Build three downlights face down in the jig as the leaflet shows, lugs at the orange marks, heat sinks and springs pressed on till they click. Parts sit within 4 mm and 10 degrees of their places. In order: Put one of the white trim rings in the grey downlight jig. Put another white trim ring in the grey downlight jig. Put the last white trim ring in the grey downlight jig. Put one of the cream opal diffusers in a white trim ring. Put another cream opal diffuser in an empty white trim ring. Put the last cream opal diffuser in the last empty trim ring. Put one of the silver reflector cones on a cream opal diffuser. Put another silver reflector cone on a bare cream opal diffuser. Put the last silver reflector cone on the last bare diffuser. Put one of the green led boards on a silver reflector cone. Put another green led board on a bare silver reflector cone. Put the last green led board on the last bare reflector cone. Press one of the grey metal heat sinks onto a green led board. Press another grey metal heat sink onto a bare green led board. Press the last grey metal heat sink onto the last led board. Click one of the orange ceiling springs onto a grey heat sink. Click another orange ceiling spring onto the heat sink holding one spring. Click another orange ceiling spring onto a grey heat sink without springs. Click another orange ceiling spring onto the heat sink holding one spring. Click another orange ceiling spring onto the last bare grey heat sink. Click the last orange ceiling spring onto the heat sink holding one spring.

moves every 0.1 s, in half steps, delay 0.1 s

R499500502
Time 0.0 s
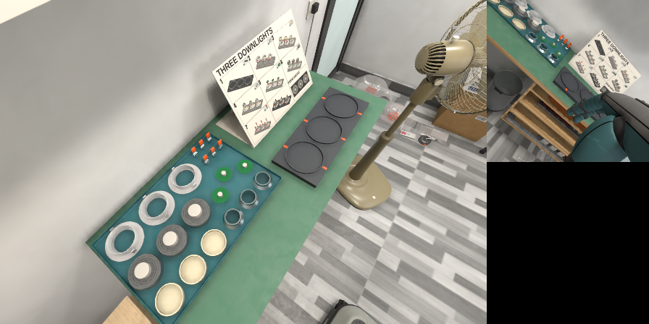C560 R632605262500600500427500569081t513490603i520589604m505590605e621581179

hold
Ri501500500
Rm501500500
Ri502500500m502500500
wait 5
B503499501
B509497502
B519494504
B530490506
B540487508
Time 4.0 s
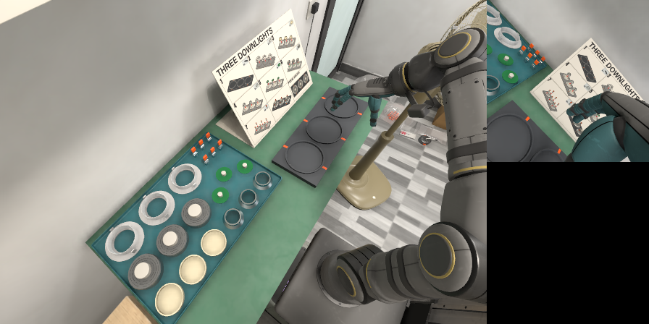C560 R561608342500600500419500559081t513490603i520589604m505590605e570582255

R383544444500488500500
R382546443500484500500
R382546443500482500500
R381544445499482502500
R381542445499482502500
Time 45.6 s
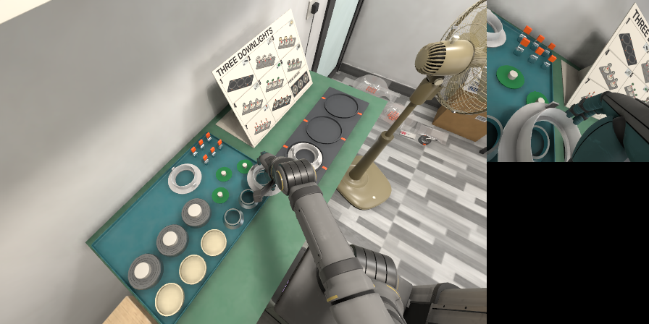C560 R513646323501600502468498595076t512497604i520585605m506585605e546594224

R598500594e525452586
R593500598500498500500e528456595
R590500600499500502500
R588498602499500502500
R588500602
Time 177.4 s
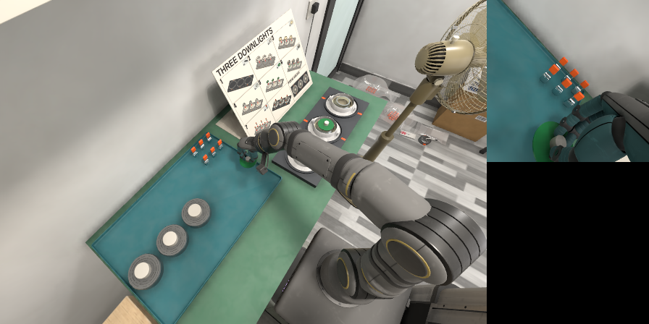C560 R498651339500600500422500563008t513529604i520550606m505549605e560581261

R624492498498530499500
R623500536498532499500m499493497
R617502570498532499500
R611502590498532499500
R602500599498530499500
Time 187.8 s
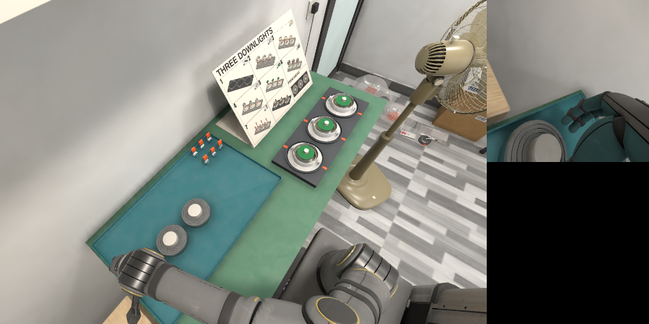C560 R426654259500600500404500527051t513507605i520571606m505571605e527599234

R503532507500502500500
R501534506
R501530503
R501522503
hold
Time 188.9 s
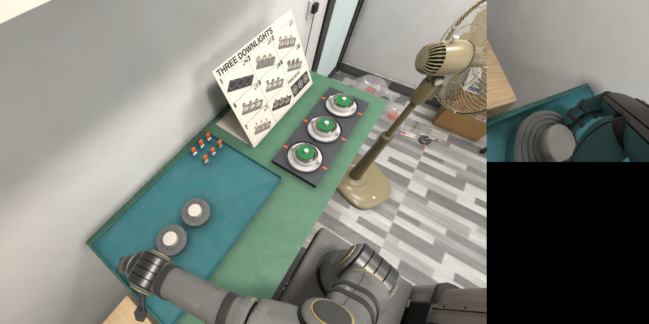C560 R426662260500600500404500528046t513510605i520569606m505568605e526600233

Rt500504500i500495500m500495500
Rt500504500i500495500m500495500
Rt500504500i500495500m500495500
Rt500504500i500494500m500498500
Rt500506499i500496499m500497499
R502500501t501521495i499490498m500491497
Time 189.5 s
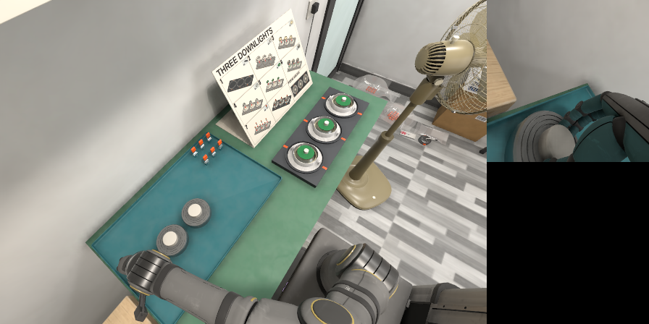C560 R426662260500600500404500528033t513515605i520562605m505561605e526600233

Rt503534488i498484495m499485494
Rt504536486i498482495m499483494
R499496502t504537485i498480494m499482493
R499486502
R501470503
R502442504
R509422508
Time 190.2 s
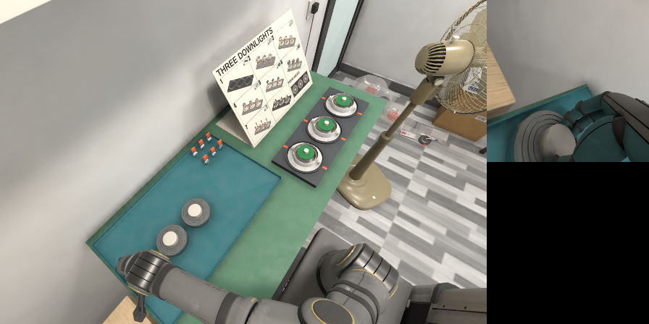C560 R426660260500600500404500528031t513518604i521561605m504560605e526600233

R534416528500506500500
R563422549500512500500
R589444569500518500500
R602464577500522500500e583450524
R608484583500526500500e584456522
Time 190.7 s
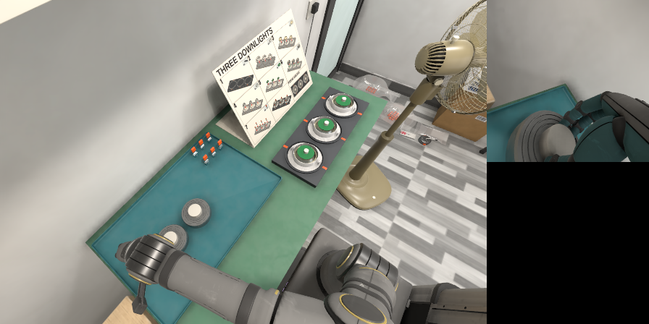C560 R435644266499600500406499533031t513518604i521561605m504560605e535593235

R611494586499526497500e580466520
R611500586499528497500e572478507
R611502586499526497500e563488492
R611502586500528500500
R611500586501526498500
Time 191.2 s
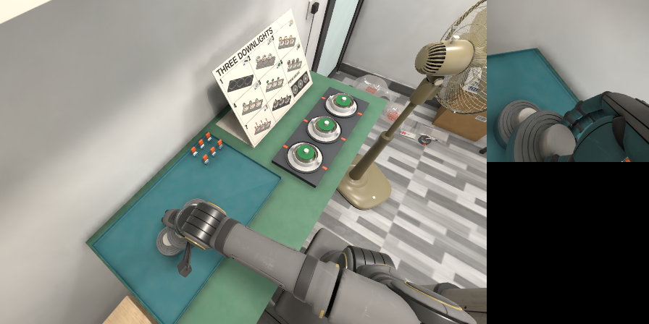C560 R458642284499600500414499551031t513518604i521561605m504560605e552586238

R611500586501528498500
R611500586499526497500
R611500586501528498500
R611500586500528500500e510508478
R611500586501528498500e504508483
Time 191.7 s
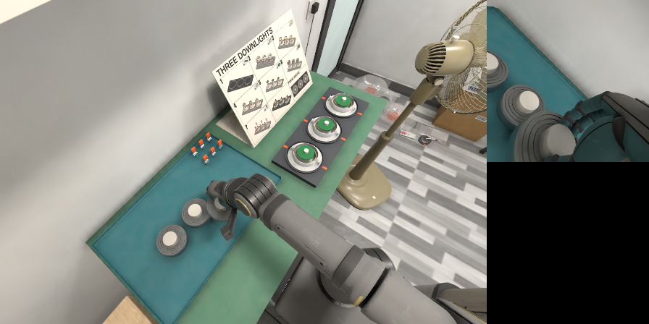C560 R480642300499600500424500565031t513518604i521561605m504560605e560587233

R610500585501526498500e498504492
R611500586501526498500e496500502
R611498586501526498500i497479493
R610500587500528500500
R608500586501528498500
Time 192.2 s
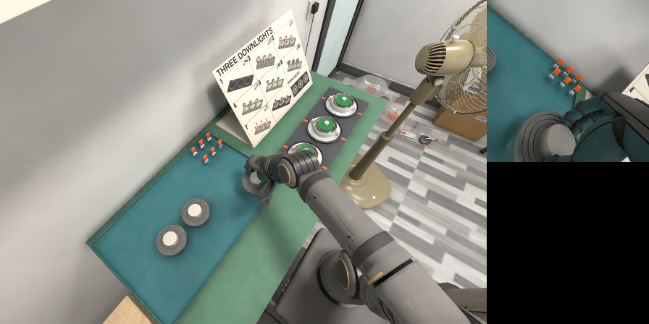C560 R506642320499600500440500580031t513518604i520561605m504560605e561587232

R608500586501528498500
R608500586501526498500
R608504586500520500500
R604510586500514500500
R593522576
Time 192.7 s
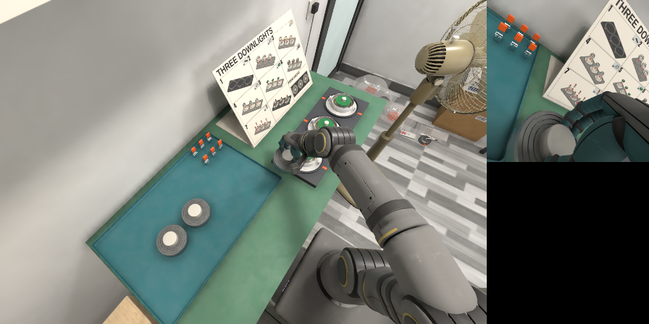C560 R529643338499600500456500590031t513517604i520561605m504560605e560584240

R576532562
R548536539
R524532521501500498500
R507522507
hold
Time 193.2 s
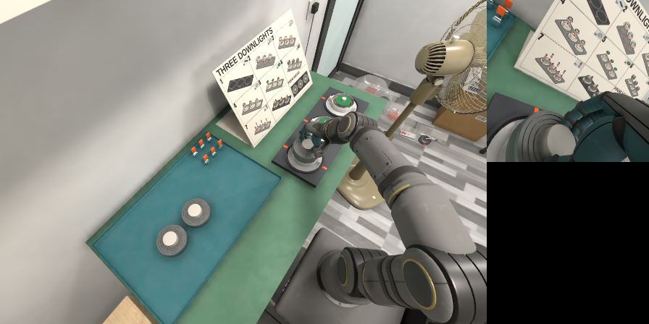C560 R544649350499600500459500591031t513517604i520561605m504560605e562582252

hold
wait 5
R497500501
hold
hold
hold
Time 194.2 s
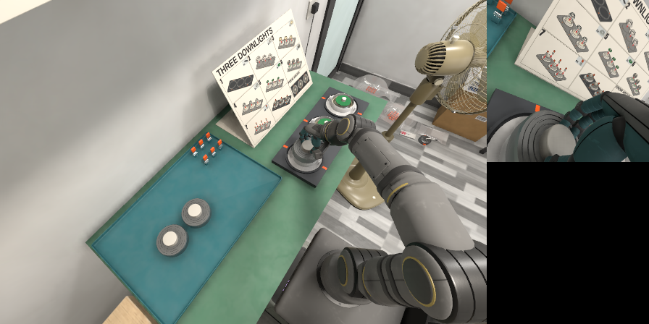C560 R545650350500600500459500591031t513517604i520561605m504560605e562581252

hold
R502502501
R503504499497502501500
R503506499
R500506500
R500508500
R499508502
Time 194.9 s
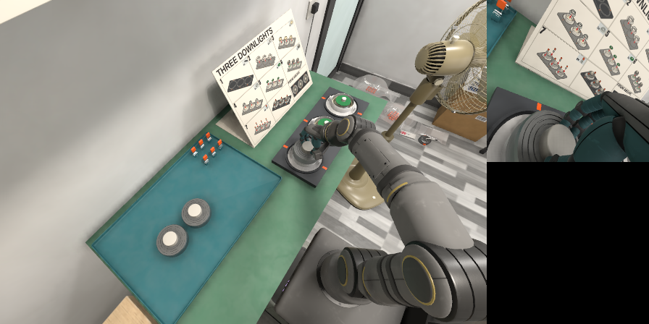C560 R545651349499600499460501592031t513517604i520561605m504560605e562581252

R499506502
R498506503
R499506502
R499506502
R499508502
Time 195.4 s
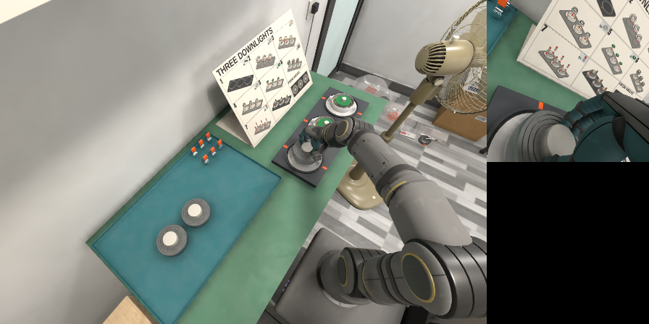C560 R545653350499600499460501592031t513517604i520561605m504560605e563581253

R499510502
R499512502
R499514502
R499516502
R499520502
R499522502
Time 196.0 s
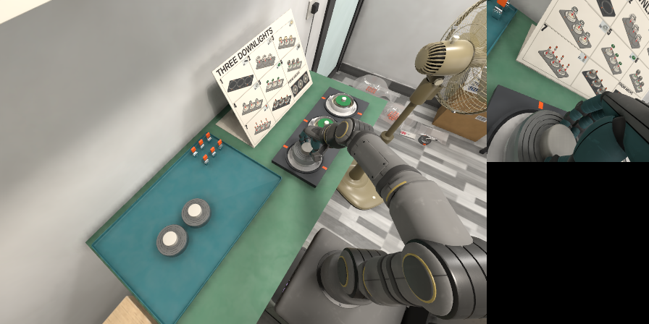C560 R545653350499600500460500592031t513517604i520561605m504560604e563581253

R500524500i498481495
R500526500
R499528502
R498500503
hold
hold
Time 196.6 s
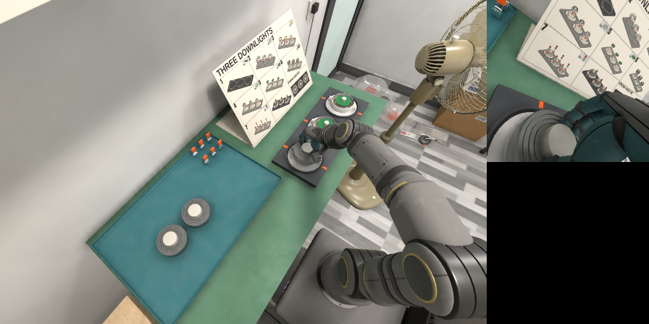C560 R545654350499600500460500592031t513517604i520561605m504560604e563581254

R499502502500500500500
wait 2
R499502502t502520495i499490498m501491497
R499500502t500499500i500499500m500499500
R499498502i500501500m500501500
Rt500499500i500502500m499502500
R500498500t500499500i500502500m500502500
R500496500t500498500i500503500m500503500
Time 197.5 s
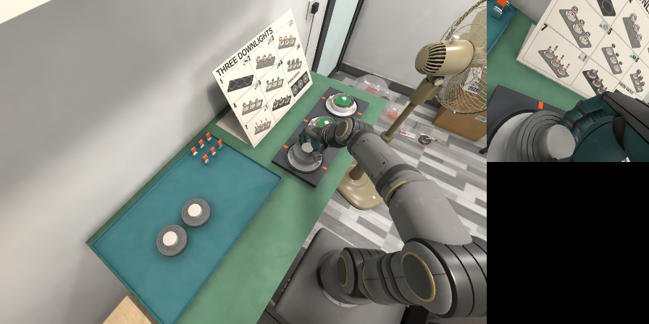C560 R545653350499600499460500592036t513514605i521563606m504561605e563581253

R500488500t500492499i500508500m501508500
R497480501t500492500i499509500m501510501
R494472498t500495500i499505500m501507500
R488468492m501503500
R469464477
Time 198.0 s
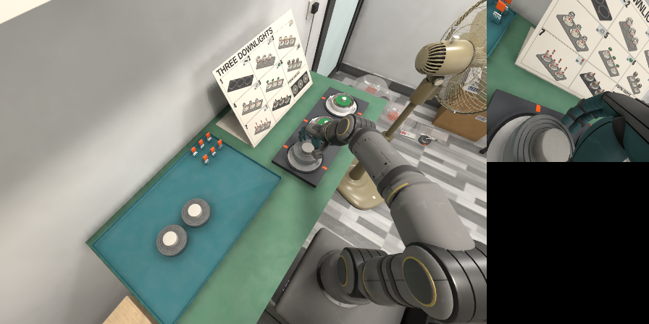C560 R544649349499600499460500592052t513507604i520571606m505571605e563581252

R446464459500498500500
R419472437500488500500
R402482423500478500500
R394492418500470500500
R389496417498468499500t500501500
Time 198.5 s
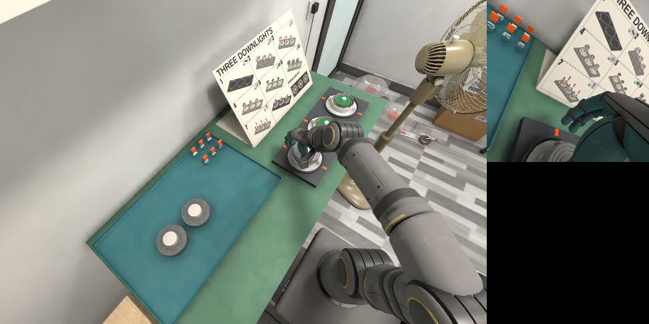C560 R532643340500600500455500589052t513507604i520571606m505571605e562583242

R387500418497466501500e507510468
R386500419499466502500e504506479
R386500419499464502500e505504489
R384500421500464500500
R383500423499466502500
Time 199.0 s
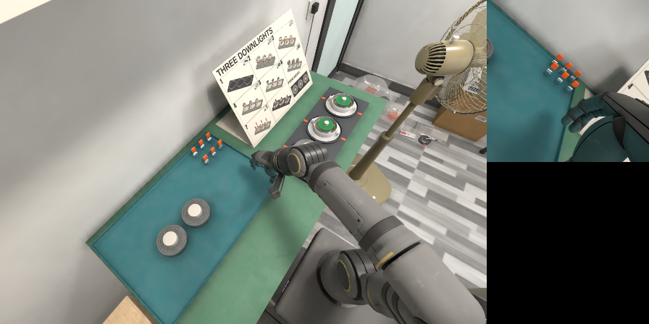C560 R508643322500600500434500575051t513508604i520571606m505571605e563585236

R381500426499466502500
R381500426499466502500
R380500428499466502500
R380500428499466502500
R380500428499466502500
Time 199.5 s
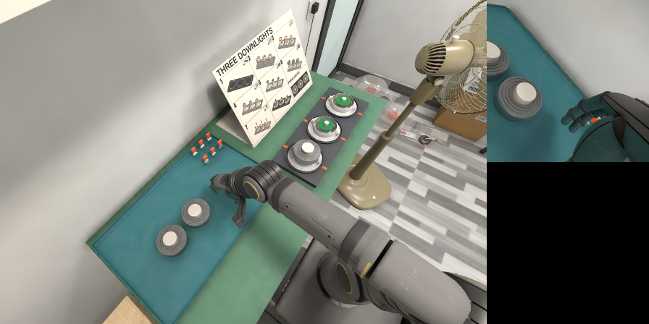C560 R480643303501600500416501554051t513508604i520571606m505571605e562584241

R380502428500464500500
R380506428500466500500
R382510429499470502500
R384518433498476506500
R399534443498484506500
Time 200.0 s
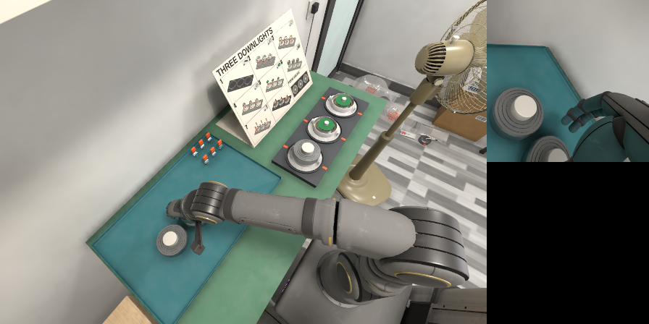C560 R455645287502600500405502532051t513508604i520571606m505571605e556582262

R420552454
R451554472
R476544489
R494528498
R499512502
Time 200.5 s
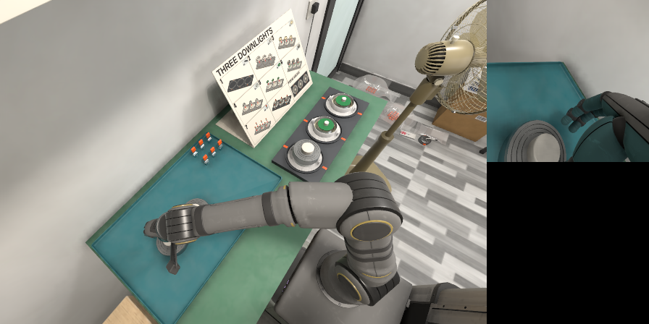C560 R441654279500600500404500527051t513508604i520571606m505571605e544587277

R501504503500500500500
hold
hold
R499510504
R498520506
R498528506
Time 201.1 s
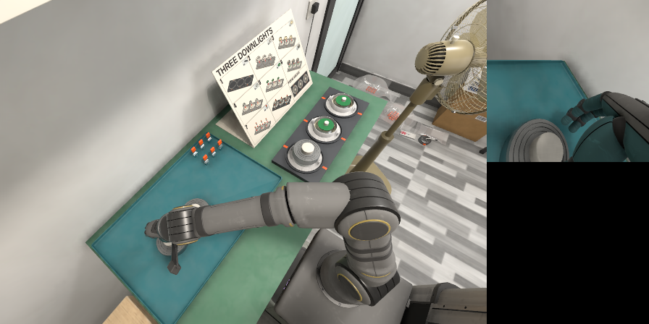C560 R441656280500600500404500527051t513508604i520571606m505571605e543588278

R499530504
R501526503
R502520501
R501512503
R501504503500502500500
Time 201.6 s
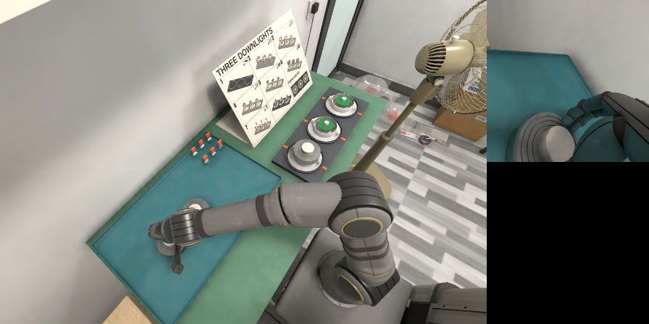C560 R441661280500600500404500527051t513508604i520571606m505571605e541589278

hold
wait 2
Rt500503500i500498500m500497500
Rt500505500i500496500m500495500
Rt500505500i500496500
Rt500505500i500496500m500495500
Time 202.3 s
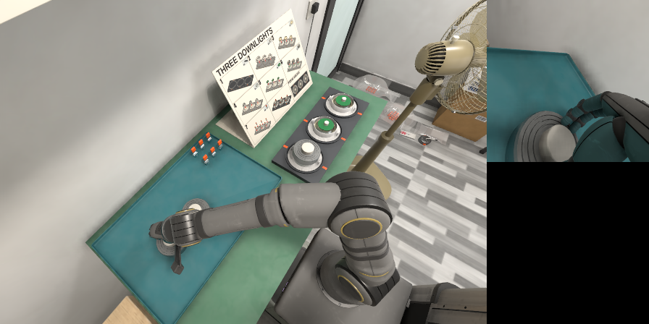C560 R441662280500600500404500528049t513509604i520570606m505570605e541589278

Rt500504500i500495500m500495500
Rt500504500i500495500m500495500
Rt500504500i500494500m500495500
Rt500499500i500494500m500495500
Rt500506499i500496499m500497499
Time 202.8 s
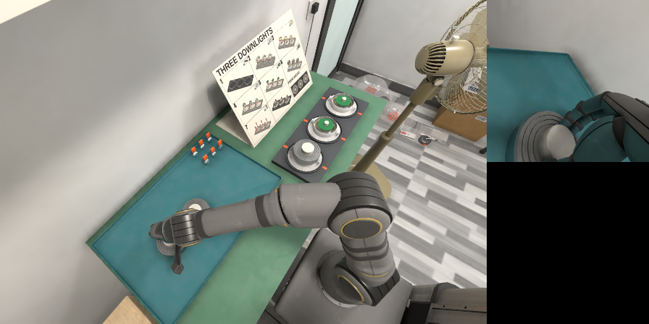C560 R441662280500600500404500528035t513514605i520563606m505562605e541589278

Rt501521495i499491498m500492497
Rt503535488i498485495m500487494
Rt504537486i498483495m499484494
Rt504537485i498480494m499483493
R500486500t504536486
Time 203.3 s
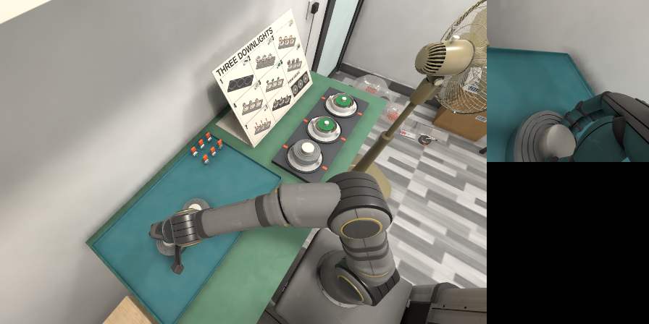C560 R441662280500600500404500528031t513517604i520561605m505560605e541589278

R502470501
R502440501
R508416506
R527400518500504500500
R553398535500510500500
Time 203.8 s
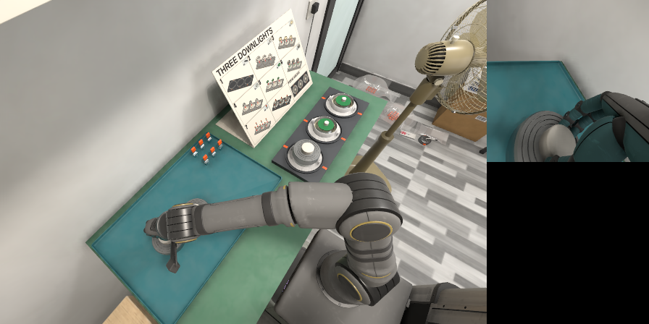C560 R442651280500600500404500528031t512517604i521561605m504560605e544587277

R583416552500518500500
R604444564501524498500
R616472572501528498500
R618488576501530498500
R619492577500532500500
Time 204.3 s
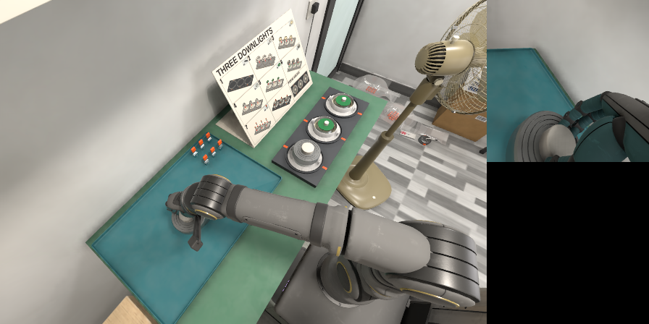C560 R461637292500600500409500542031t512517604i521561605m504560605e557582257

R621496578500532500500
R623498579498532499500
R623500579498530499500
R622498581498530499500
R622500581500530500500
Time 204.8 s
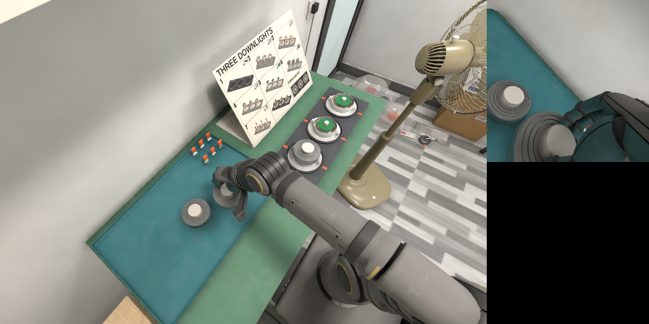C560 R484637307500600500420500560031t512517604i521561605m504560605e563584240

R618500583501532498500
R616500586501532498500e493502496
R614500592499530497500e487496508
R613502594498530499500
R609502596498530499500
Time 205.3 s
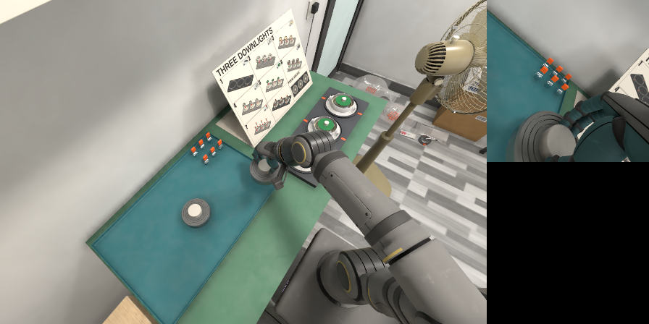C560 R509636324499600500435499576031t512517604i521561605m504560605e564585237

R605500598501532498500
R603500602501532498500
R600500602501530498500
R599500604501530498500
R599500604501530498500
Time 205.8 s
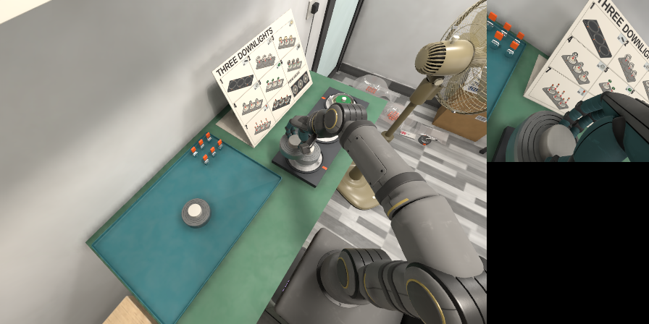C560 R534636347500600500455500590031t512517604i521561605m504560605e562582247

R599502604500530500500
R599506604500530500500
R597516603501522498500
R592528600503514499500
R576546584
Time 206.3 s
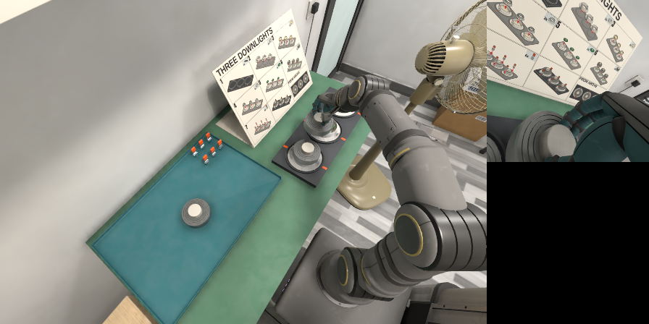C560 R556638369500600499474501597031t512517604i521561605m504560605e564581265

R559558563
R533556537
R515544517
R503526507
R499512502
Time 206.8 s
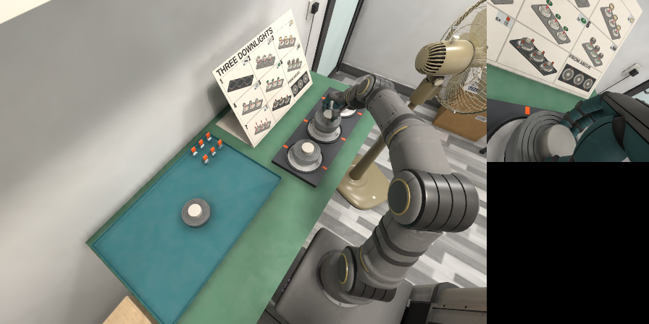C560 R566648380499600500476500597031t512517604i521561605m504560605e567584279

Rt505536485i497480493m501483494
hold
hold
R500502500498500499500
R498506499497502501500
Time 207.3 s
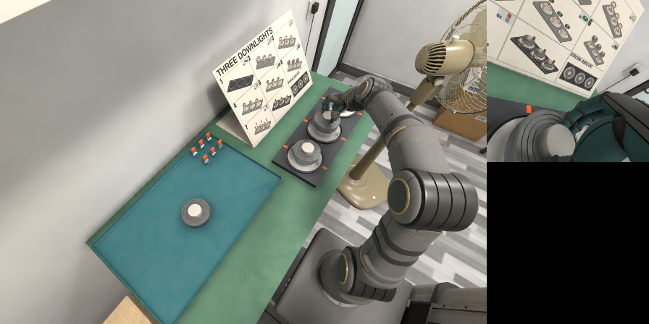C560 R566649380500600500476499597031t513517604i520561605m506560605e567584279

R499510497496502502500
R499510497
R500510500
R500508500
R500508500
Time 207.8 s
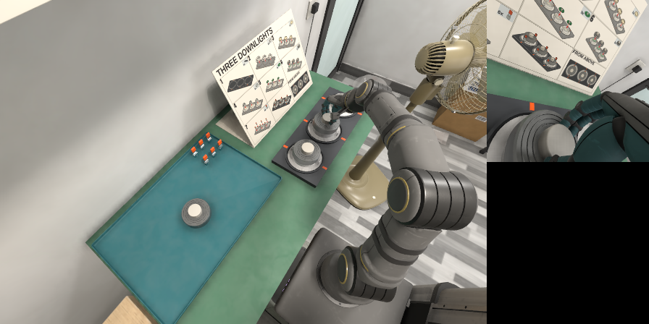C560 R566651379499600499476501597031t513517604i520561605m506560605e567585280

R501506498
R501506498
R500508500
R500508500
R500508500
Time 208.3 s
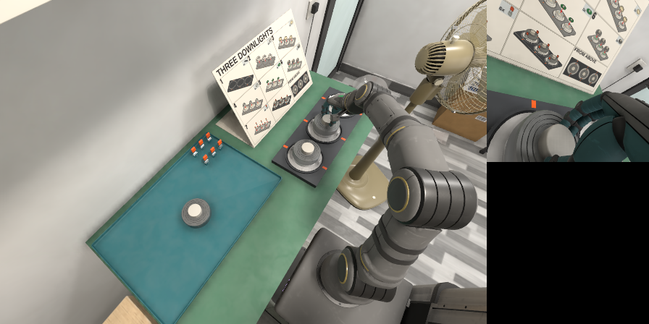C560 R566653379499600499476501597031t513517604i520561605m506560605e567585280

R500510500
R500512500
R500514500
R500518500
R500520500
R500522500
R500526500t504536485i498481494
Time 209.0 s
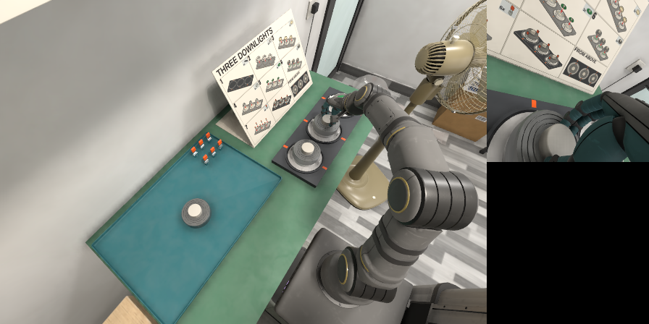C560 R566653379499600500476500597031t513517604i520561605m506560605e567585280

R500528500
R500530500
R498500503500500500500
R499500502497500501500
hold
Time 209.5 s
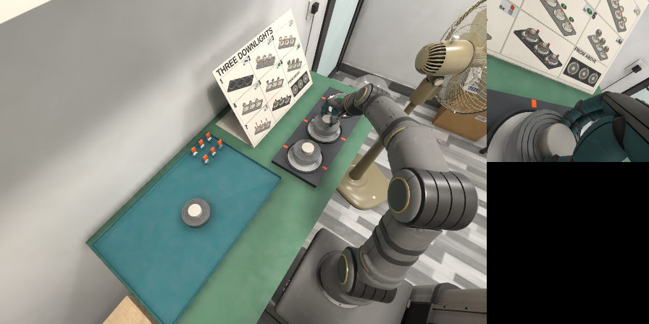C560 R566653379499600500476500597031t513517604i521561605m506560605e567585280

hold
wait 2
R498500499498498499500t503530490i497485496m499486495
Rt501512498i499494499m499494499
R498498499t500499500i500501500m500501500
R500498500t500499500
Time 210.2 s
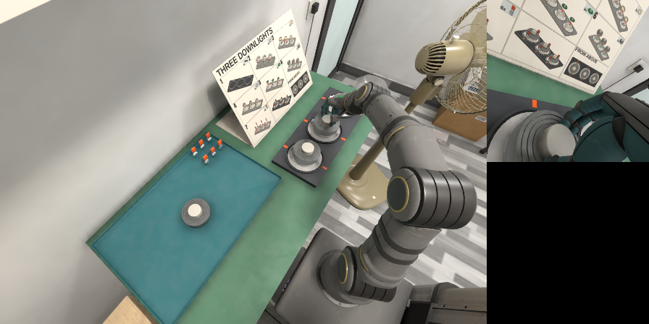C560 R566653379499600499476501597033t513516604i521562605m506561605e567585280

R500496500t500499500i500502500m501502500
R499496502t500498500i500502500m500502500
R499488502t500495499i500505500m500505500
R497480501t500490500i500510500m500510500
R495472497t500493500i499507500m500507500
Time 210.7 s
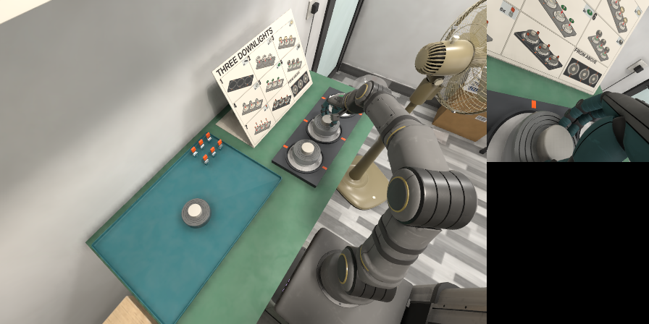C560 R566652379499600498476501597039t513513604i521565605m506564605e567585280

R488468489t500496500i499503500m499504500
R471466471t499500500
R451466451t500501500
R428472428500492500500
R412480413500484500500
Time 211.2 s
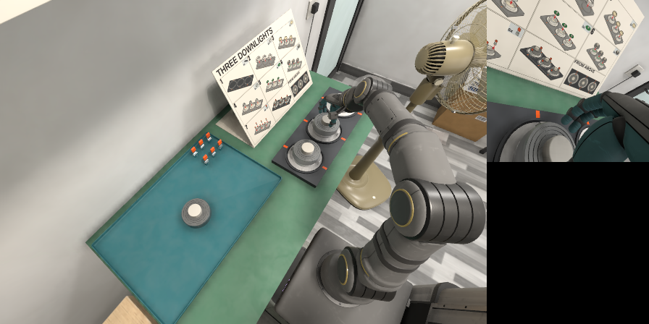C560 R560645373499600499476501597052t513507604i520571605m505571605e566583274

R404490403500474500500
R403496400498470499500
R403498400498468499500
R402500402498468499500
R400500400499468502500
